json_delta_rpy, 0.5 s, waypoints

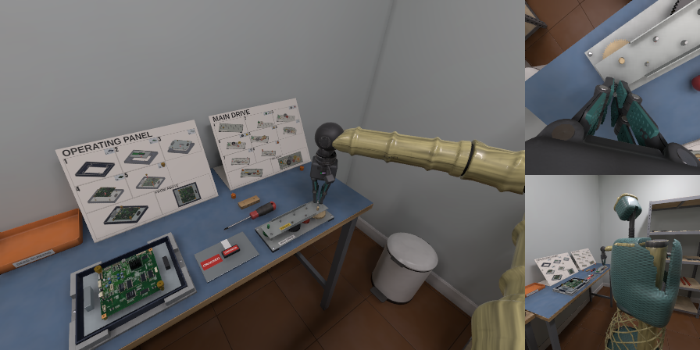R 672 -435 56, 0 0 -100, 58 82 0, 8. Base. Head -20 35. Camera 133 -31 606, 77 -27 -58, -33 -94 0

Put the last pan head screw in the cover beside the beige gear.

{"arm": {"position": {"x": -8.4, "y": -5.3, "z": -0.6}, "rotation": {"roll": -0.4, "pitch": -0.1, "yaw": -42.8}, "grip": 0.00}}
